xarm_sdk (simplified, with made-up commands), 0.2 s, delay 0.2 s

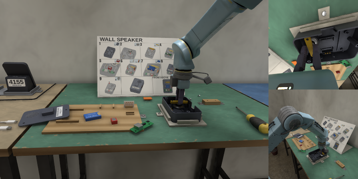R 607 -132 844, -1 -1 -100, -97 25 1, 17. Base. Camera 79 264 1091, 89 -34 -31, -35 -94 3
arm.set_servo_cartesian([606.6, -131.8, 844.0, 179.7, -0.5, -104.5])
arm.set_gripper_position(204)
base.move(0.0, 0.0, 0.0)

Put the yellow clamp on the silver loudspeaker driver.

arm.set_servo_cartesian([604.5, -131.5, 846.1, 179.6, -0.6, -104.5])
arm.set_gripper_position(327)
base.move(-0.2, 0.1, 0.0)
